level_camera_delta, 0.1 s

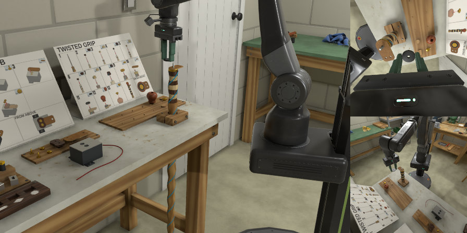R -21 365 1512, 0 100 0, -66 0 75, 33. Base. Camera 600, 1 37 93, 100 -2 0

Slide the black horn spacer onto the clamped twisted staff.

R511482467500486500467 B500500500
